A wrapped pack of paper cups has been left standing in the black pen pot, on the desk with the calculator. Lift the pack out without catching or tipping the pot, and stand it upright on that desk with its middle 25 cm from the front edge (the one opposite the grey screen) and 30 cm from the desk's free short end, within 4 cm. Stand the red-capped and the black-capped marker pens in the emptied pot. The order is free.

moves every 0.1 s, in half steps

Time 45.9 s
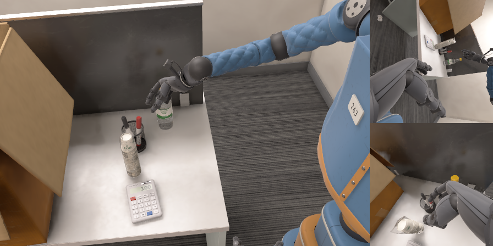C544 R464692472439569461474529592022t517520623i526573625m506544575r487540567e570659501 L537725365528489595585457470096t517513622i529394624m506393625r482393621e614687316

hold
hold
hold
hold
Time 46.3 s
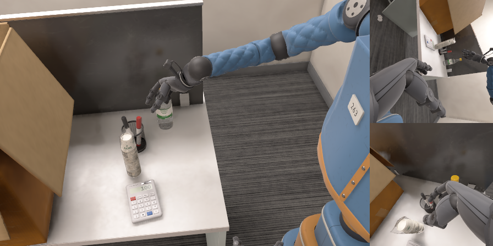C544 R464692472439569461474529592022t517520623i526573625m506544575r487540567e570659501 L537725365528489595585457470096t517513622i529394624m506393625r482393621e614687316

hold
hold
hold
hold
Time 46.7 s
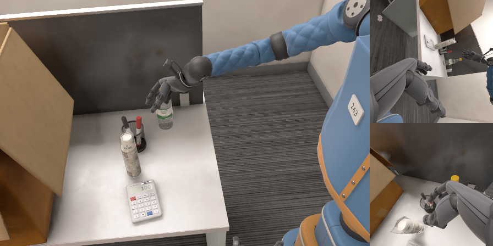C544 R464692472439569461474529592022t517520623i526573625m506544575r487540567e570659501 L537725365528489595585457470096t517513622i529394624m506393625r482393621e614687316

done
